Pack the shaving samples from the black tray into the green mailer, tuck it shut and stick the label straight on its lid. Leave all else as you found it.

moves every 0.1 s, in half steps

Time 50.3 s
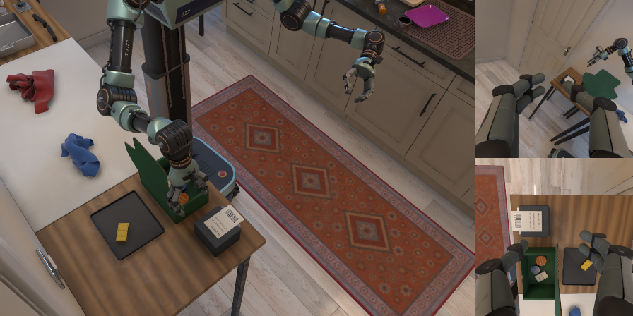C553 R477753405515597482430498428080t500451646i512548647m488548647e418721473 L611734503460522411414458528028t500523645i512478647m488478647e567721598

R411522460509470514500
R404534473510472516500
R404544486510476516500
R408550495508480516500
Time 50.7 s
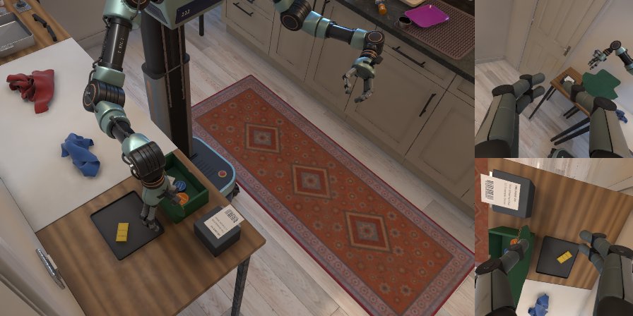C553 R457760398508599492447497415080t500451646i512548647m488548647e411715470 L611734503460522411414458528028t500523645i512478647m488478647e567721598

R412558502506480517500
R415564510506478517500
R421568516505476515500
R427570522504474513500
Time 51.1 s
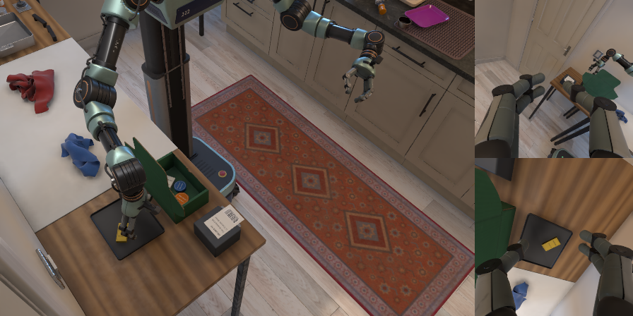C553 R440773399498600497460496408080t500451646i512548647m488548647e404715473 L611734503460522411414458528028t500523645i512478647m488478647e567721598

R432574529504470511500
R438576535503468508500
R447572537504466505500
R455568536503464503500
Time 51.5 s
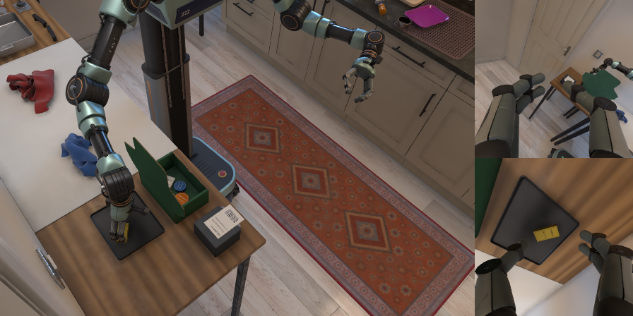C553 R426789405491600498482497402080t500451646i512548647m488548647e397718478 L611734503460522411414458528028t500523645i512478647m488478647e567721598

R466564530503470503500
R476552523503478501500
R488530515502486499500
hold
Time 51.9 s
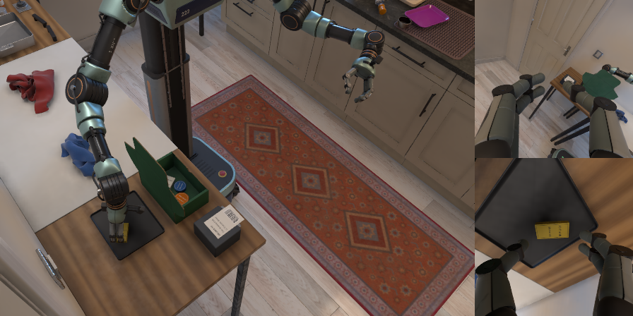C553 R419803410490600499504499400080t500451646i512548647m488548647e396721482 L611734503460522411414458528028t500523645i512478647m488478647e567721598

hold
hold
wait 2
R499496504
hold
